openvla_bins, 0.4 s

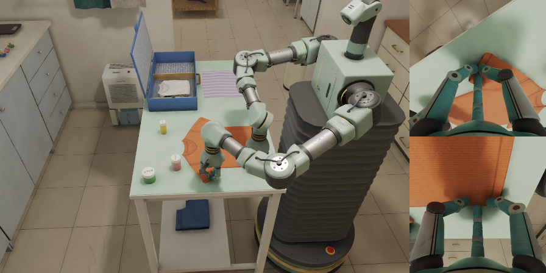R 212 116 1380, 1 75 66, 89 30 -35, 21, tips 0 -26 146, 21 15 146, -3 1 147. L 30 161 1328, 0 75 66, -100 5 -5, 6, tips 0 9 147, 5 -4 149, -15 -9 147. Base. Camera 1855, -1 -75 -66

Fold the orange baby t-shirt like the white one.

128 128 128 128 128 128 39 128 154 115 98 111 108 154 113 104 128 128 128 128 128 128 67 128 102 110 104 143 99 156 144 105 128 128 128
